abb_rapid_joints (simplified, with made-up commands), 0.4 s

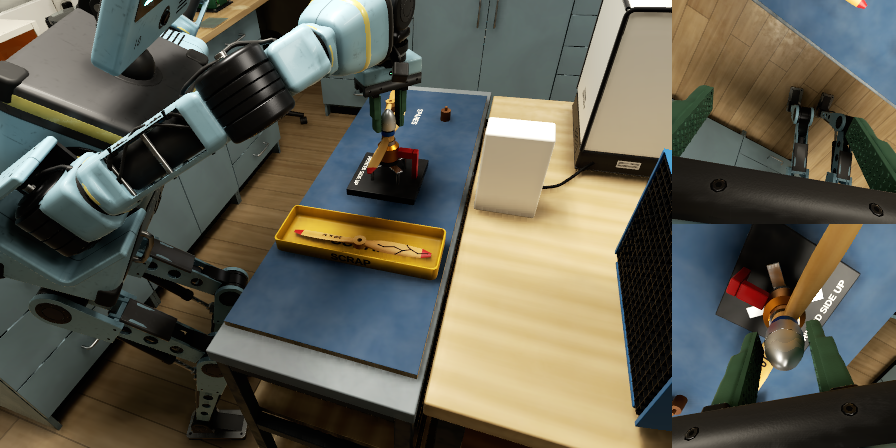R joints 151 1 -108 59 -57 91 123, 580 3 149, 0 0 -100, -93 -36 0, 37. L joints 4 139 51 89 132 -99 35, 482 298 273, 0 0 -100, 0 -100 0, 110. Torso joints 315. Base. Camera 502 -753 577, -4 74 -67, 100 -2 -9
T_ROB_R: MoveAbsJ [151.2,1.1,-108.0,59.2,-57.3,90.7,122.9], v10, fine, tool0;
T_ROB_R: g_MoveTo 36.7;
T_ROB_L: MoveAbsJ [4.5,139.0,50.7,88.7,131.8,-99.1,35.2], v10, fine, tool0;
T_ROB_L: g_MoveTo 110.0;
Set_torso [314.9];
Set_base [0.0,0.0,0.0];

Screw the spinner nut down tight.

T_ROB_R: MoveAbsJ [147.7,2.1,-101.0,59.4,-64.2,94.1,71.1], v80, fine, tool0;
